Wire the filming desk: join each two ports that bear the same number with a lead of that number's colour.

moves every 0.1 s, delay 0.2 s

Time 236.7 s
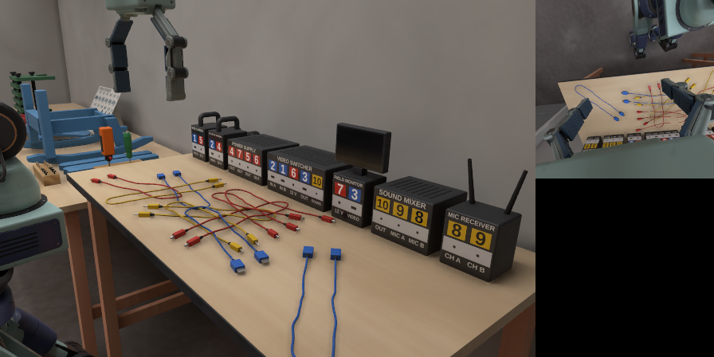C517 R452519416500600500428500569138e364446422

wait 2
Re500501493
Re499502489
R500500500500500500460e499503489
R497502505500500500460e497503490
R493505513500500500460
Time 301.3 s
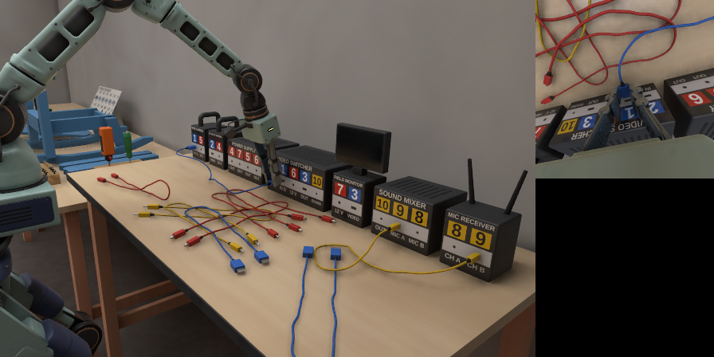C517 R501588534523596517440500580020e417471498

R511500509
R513500510
R512501510
R508500507
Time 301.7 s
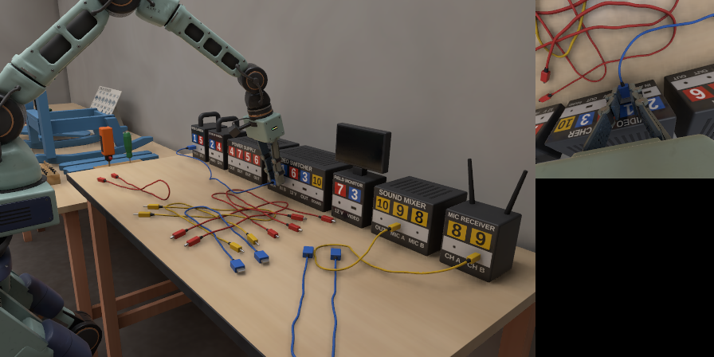C517 R503588536522596516440500580020e418474499

R504500503
R499500500
R498500499
hold
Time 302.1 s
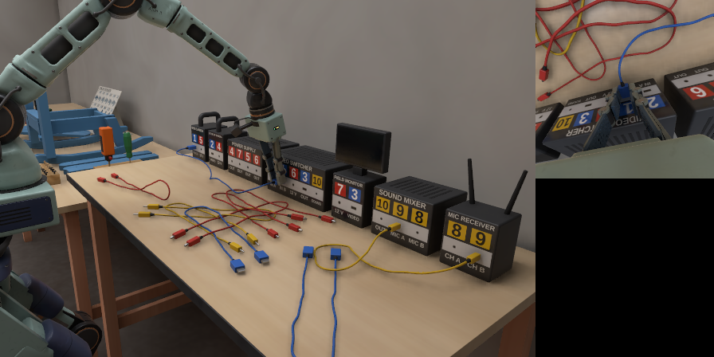C517 R504588536522596516440500580020e419474499

hold
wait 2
R498500499500500501514
hold
hold
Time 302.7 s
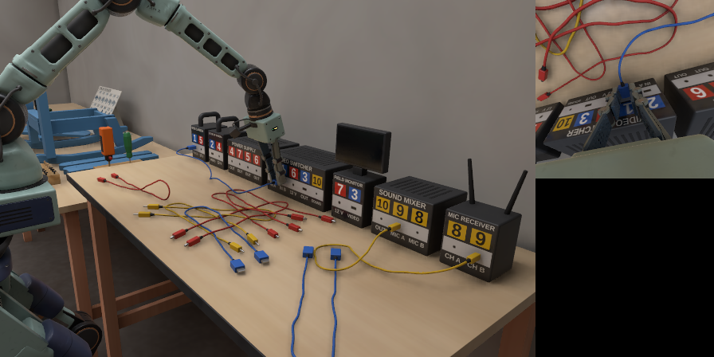C517 R504588536524596517440500580020e418473499

hold
hold
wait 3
R496493497
R491486494
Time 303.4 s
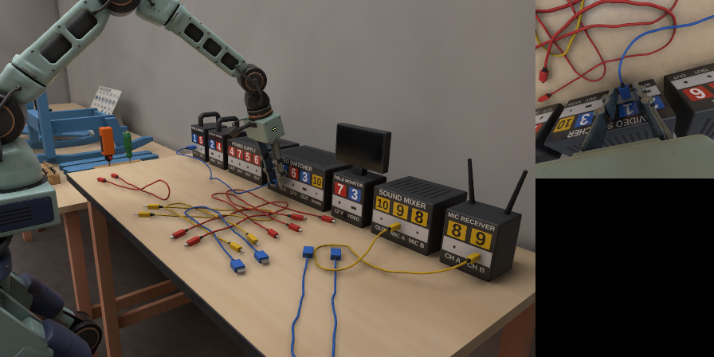C517 R503588536523596517440500580034e418473499

R486480492500504500500
R482479493499511501500
R482485502498522503500
R484493510498533505500
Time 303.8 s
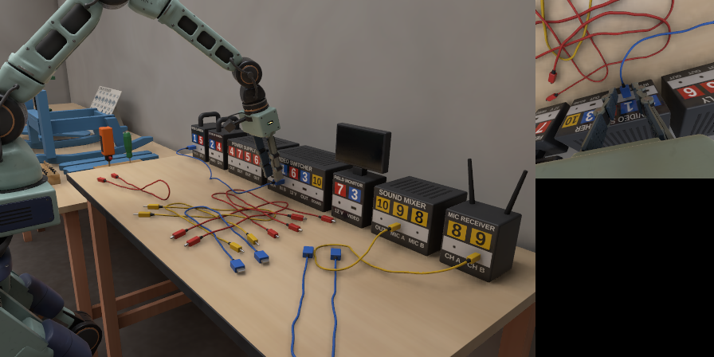C517 R500582534523596517442500582034e413468497

R485499515498539507500
R484500516498541507500
R484500517500542507500
R484500517501542507500
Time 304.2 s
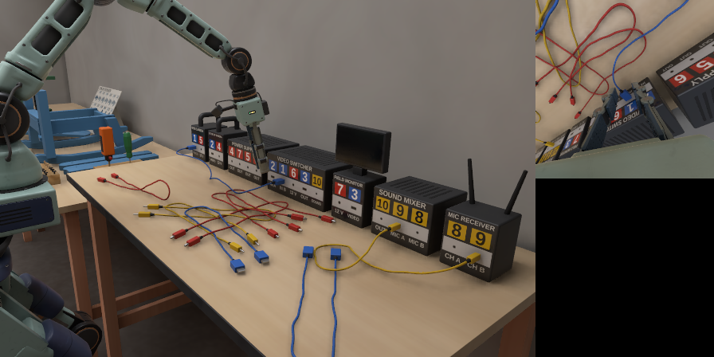C517 R492578536521598504483499599034e405467508

R485500515502540506500
R486501515503538505500
R489508511502529504500
R493516507502518502500
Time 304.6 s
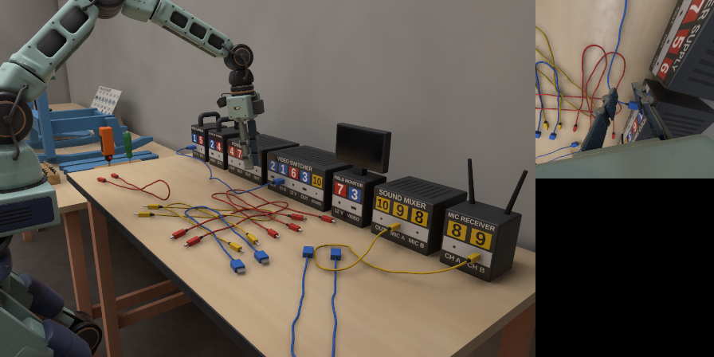C517 R486578543511599495544500590034e403472519

R497520504501509501500
R499517501
R500512500
R500505500
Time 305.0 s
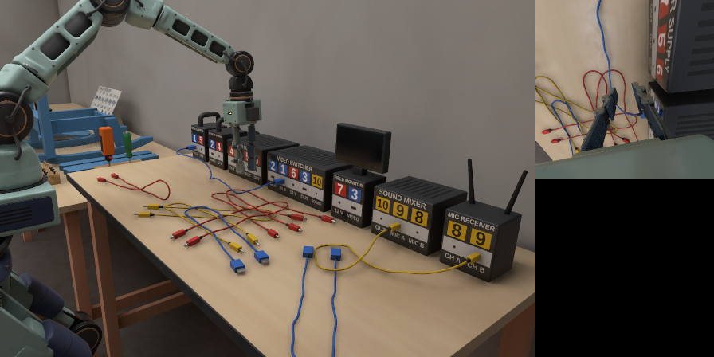C517 R482583547505600495569500572034e404476523

R500502499
hold
hold
hold
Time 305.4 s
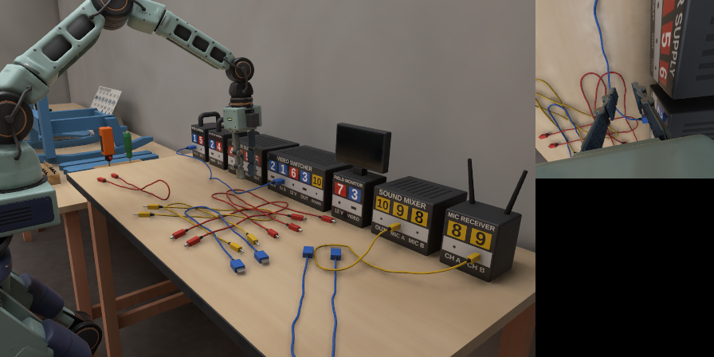C517 R482587547505600495570500572034e405477524

hold
R500505500500500500482
R500511500
R500516500
R500517500
R500516500e503507506
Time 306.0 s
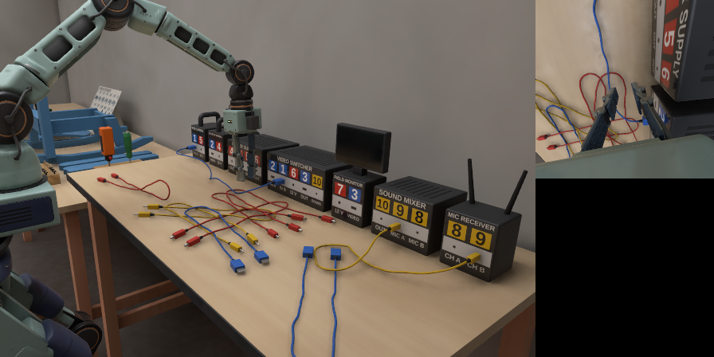C517 R482589547505600495570500572028e406478524

R500515500e502507505
R499512500e502505503
R500507500e502503501
R500503500e501501501
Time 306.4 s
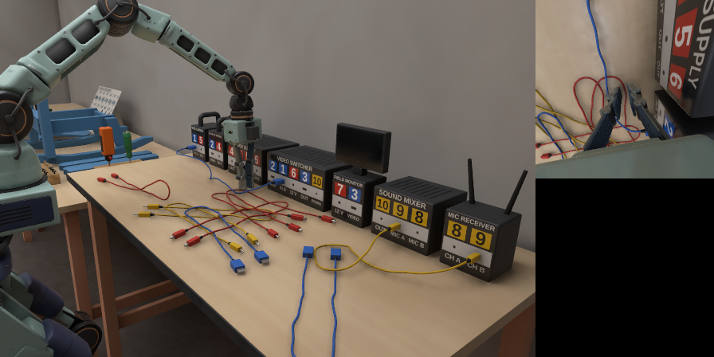C517 R482597547505600495570500572016e407482526

Re500501500
hold
hold
R500501500500500500492
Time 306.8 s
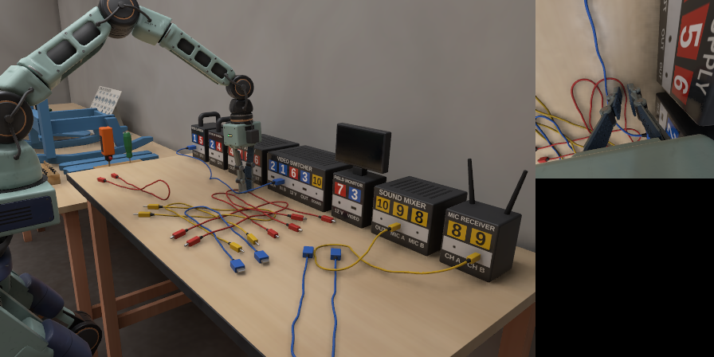C517 R482598547505600495570500572016e407482526

R500501500500500500492
R500501499500500500486
hold
R500500500
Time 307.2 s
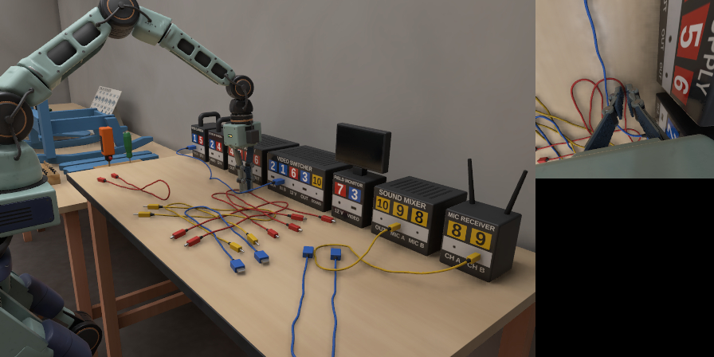C517 R482599547505600495570500572005e408482526

hold
hold
hold
hold
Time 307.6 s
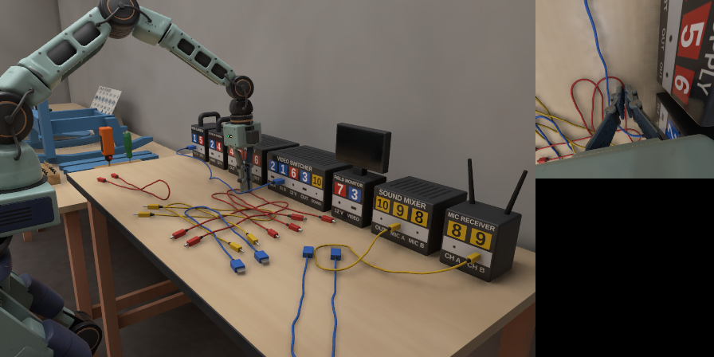C517 R482599547505600495570500572003e408482526

hold
R500497500
R500492500
R500483499
R500475499
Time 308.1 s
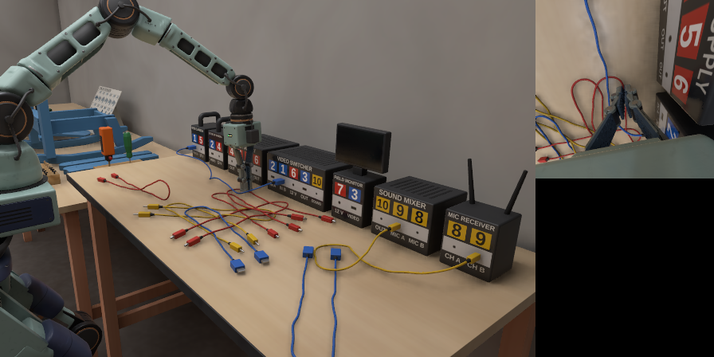C517 R482598547505600495570500572003e407482526

R499466498
R498460497
R497454496
R497450494
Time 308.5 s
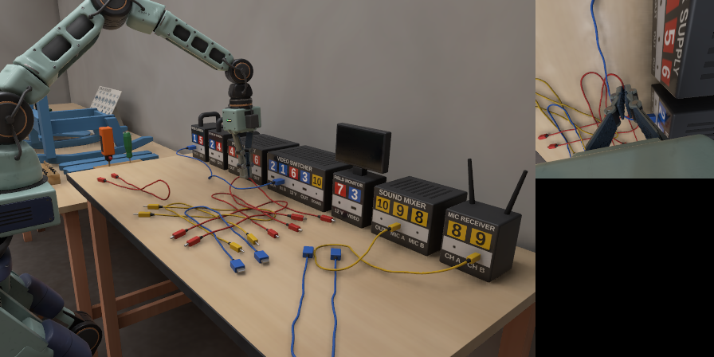C517 R482585546505600495570500572003e404477524

R497448493
R497449492500500500500
R497449492501500499500
R496449491
